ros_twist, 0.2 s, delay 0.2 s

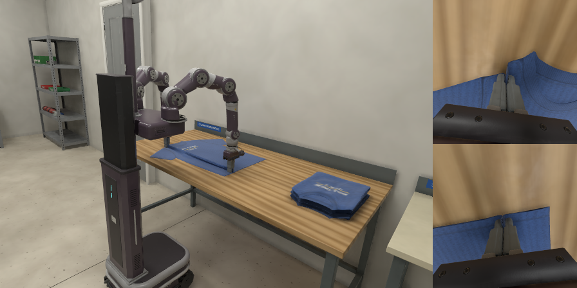R 379 -314 14, -1 0 -100, -100 1 1, 6. L 385 309 14, 0 0 -100, 100 -1 0, 6. Base. Camera -765 -1225 617, 71 64 -29, 68 -73 4

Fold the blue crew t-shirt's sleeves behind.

right_twist: {linear: {x: 0.000, y: 0.000, z: 0.000}, angular: {x: 0.00, y: 0.00, z: 0.00}}
right_gripper: {position: 0.000}
left_twist: {linear: {x: 0.000, y: 0.000, z: 0.000}, angular: {x: 0.00, y: 0.00, z: 0.00}}
left_gripper: {position: 0.007}
cmd_vel: {linear: {x: 0.000, y: 0.000}, angular: {z: 0.00}}
